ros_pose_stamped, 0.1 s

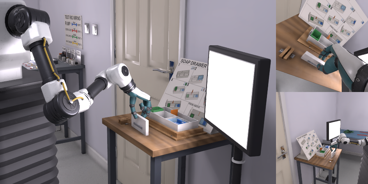R 386 -379 71, 0 0 -100, 92 -40 0, 21, tips 15 28 124, 24 64 125, 7 65 125, -10 40 66, -21 39 59. Base. Camera -758 -1321 543, 75 62 -24, 64 -77 0
pose: {position: {x: 0.3864, y: -0.3787, z: 0.0714}, orientation: {x: 0.836, y: 0.549, z: -0.003, w: 0.001}}
gripper: {position: 0.0211}
thumb: {thumb_x: 0.0154, thumb_y: 0.0285, thumb_z: 0.1241}
index: {index_x: 0.0242, index_y: 0.0643, index_z: 0.1254}
middle: {middle_x: 0.0066, middle_y: 0.0648, middle_z: 0.1251}
ring: {ring_x: -0.0098, ring_y: 0.0401, ring_z: 0.0659}
little: {little_x: -0.0211, little_y: 0.0386, little_z: 0.0592}
base: {forward: 0.0000, left: 0.0000, turn_left: 0.000}

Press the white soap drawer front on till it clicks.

pose: {position: {x: 0.3868, y: -0.3792, z: 0.0696}, orientation: {x: 0.836, y: 0.549, z: -0.003, w: 0.001}}
gripper: {position: 0.0137}
thumb: {thumb_x: 0.0154, thumb_y: 0.0325, thumb_z: 0.1241}
index: {index_x: 0.0242, index_y: 0.0593, index_z: 0.1254}
middle: {middle_x: 0.0066, middle_y: 0.0598, middle_z: 0.1251}
ring: {ring_x: -0.0098, ring_y: 0.0401, ring_z: 0.0661}
little: {little_x: -0.0210, little_y: 0.0388, little_z: 0.0584}
